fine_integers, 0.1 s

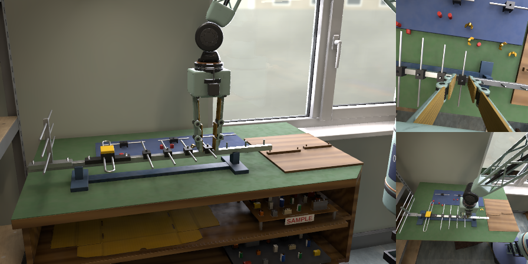R 723 -209 893, 0 0 -100, -100 -2 0, 40. Base. Camera 1046 933 1293, -23 -93 -29, -97 24 0
72314,-20857,89265,22458,-21957,28,3999,0,0,0

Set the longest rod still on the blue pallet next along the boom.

72314,-20856,89665,22460,-21957,42,3998,0,-2,-1
